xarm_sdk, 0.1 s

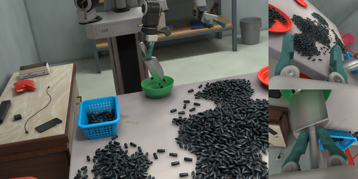R 501 51 206, 7 -22 -97, 91 41 -3, 16. L 289 424 232, 99 10 -8, 12 -93 36, 72. Camera 1940 -99 717, -91 5 -42, 11 99 -13
right.set_servo_cartesian([500.9, 50.7, 206.3, -178.3, 13.5, 114.8])
right.set_gripper_position(185)
left.set_servo_cartesian([288.9, 424.4, 232.1, 102.1, -68.7, 84.6])
left.set_gripper_position(850)

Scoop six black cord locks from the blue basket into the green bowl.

right.set_servo_cartesian([488.6, 73.4, 199.8, -179.0, 23.6, 115.0])
right.set_gripper_position(0)
left.set_servo_cartesian([289.0, 424.5, 232.0, 102.0, -68.7, 84.6])
